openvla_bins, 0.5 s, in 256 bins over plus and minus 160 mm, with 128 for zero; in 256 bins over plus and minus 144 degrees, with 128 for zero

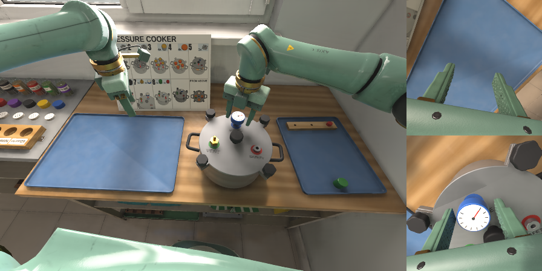R 113 -57 509, -2 59 80, 87 40 -28, 57. L -222 -93 488, 1 58 82, 31 78 -55, 56. Base. Head 8 54. Camera 1315, 0 -59 -81

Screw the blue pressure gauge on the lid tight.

127 129 128 129 97 85 133 128 128 128 128 128 128 130 128 128 128 128 128
